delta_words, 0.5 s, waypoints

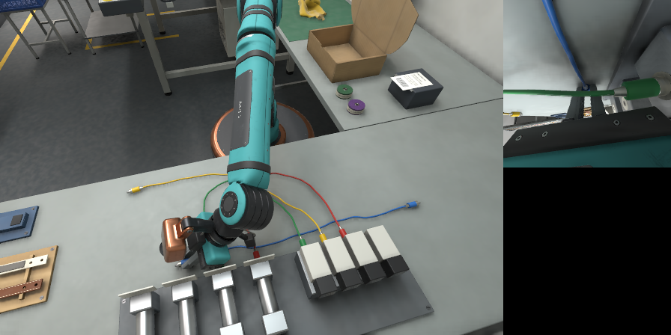R -166 609 191, -65 73 -22, 32 0 -95, 12. Camera 625, -2 80 60, 100 3 0

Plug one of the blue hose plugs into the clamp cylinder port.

R left 3 up 34 away 2 ccw 14 close 12
